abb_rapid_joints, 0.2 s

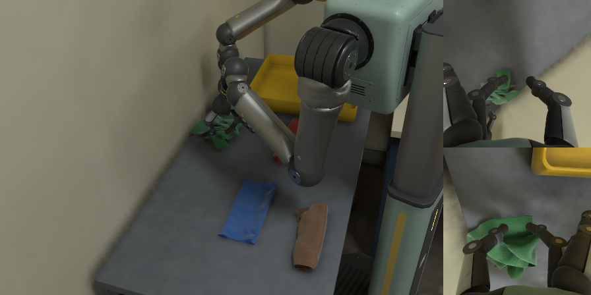R joints 83 8 -117 60 -62 7 -60, 603 -86 39, -1 0 -100, -90 -43 1, 30, tips 0 -25 145, 23 102 130, 0 23 146, -23 100 132. L joints 3 -3 -12 119 -30 -111 -85, 479 130 129, 26 8 -96, 53 82 21, 31, tips 0 25 145, 23 -103 129, 0 -23 147, -23 -103 129. Torso joints 821. Base. Camera -328 1045 998, 53 -59 -61, -78 -62 -7
T_ROB_R: MoveAbsJ [82.6,8.0,-116.7,59.7,-62.4,7.1,-60.2], vmax, fine, tool0;
T_ROB_R: g_MoveTo 30.0;
T_ROB_R: Set_thumb [0.0,-24.9,144.7];
T_ROB_R: Set_index [23.0,102.1,129.5];
T_ROB_R: Set_middle [0.0,22.8,146.3];
T_ROB_R: Set_ring [-23.0,99.8,131.7];
T_ROB_L: MoveAbsJ [3.0,-3.4,-12.1,118.9,-29.6,-111.1,-85.0], vmax, fine, tool0;
T_ROB_L: g_MoveTo 30.8;
T_ROB_L: Set_thumb [0.0,25.1,144.8];
T_ROB_L: Set_index [23.0,-102.5,129.3];
T_ROB_L: Set_middle [0.0,-23.5,146.9];
T_ROB_L: Set_ring [-23.0,-102.6,129.0];
Set_torso [821.2];
Set_base [0.0,0.0,0.0];

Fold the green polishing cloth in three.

T_ROB_R: MoveAbsJ [81.5,7.4,-117.2,58.0,-61.6,7.2,-60.9], vmax, fine, tool0;
T_ROB_R: g_MoveTo 30.5;
T_ROB_R: Set_thumb [0.0,-25.1,144.6];
T_ROB_R: Set_index [23.0,101.6,129.8];
T_ROB_R: Set_middle [0.0,22.7,146.4];
T_ROB_R: Set_ring [-23.0,103.2,128.3];
T_ROB_L: g_MoveTo 31.1;
T_ROB_L: Set_thumb [0.0,26.0,144.7];
T_ROB_L: Set_index [23.0,-102.5,129.4];
T_ROB_L: Set_middle [0.0,-23.4,147.0];
T_ROB_L: Set_ring [-23.0,-102.9,128.7];
Set_base [0.1,-0.2,0.0];
